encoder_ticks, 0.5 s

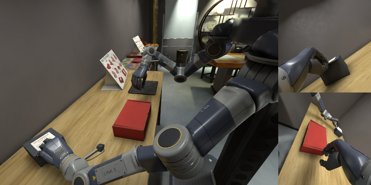R joints 36 47 -42 92 67 -94 -40, 498 -127 941, 3 8 -100, 35 93 8, 19, tips 15 30 124, 21 64 125, 4 64 125, -12 65 121, -28 67 109. L joints 34 64 -109 18 53 47 39, 772 332 881, 81 -27 -52, -50 17 -85, 0, tips 15 -41 123, 21 -53 126, 4 -54 125, -13 -52 122, -28 -50 109. Torso joints 552. Base. Camera 334 584 1317, 21 -84 -49, -97 -22 -4
2453,2578,1568,3100,2812,980,1596,19,15,30,124,21,64,125,4,64,125,-12,65,121,-28,67,109,2433,2780,808,2256,2656,2583,2487,0,15,-41,123,21,-53,126,4,-54,125,-13,-52,122,-28,-50,109,552,0,0,2048

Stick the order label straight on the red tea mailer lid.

2454,2578,1568,3104,2812,979,1598,20,15,29,124,21,65,126,4,63,125,-12,65,121,-28,67,109,2476,2796,810,2330,2653,2553,2464,0,17,-59,116,20,-41,121,4,-48,123,-12,-46,119,-28,-50,109,551,0,0,2048
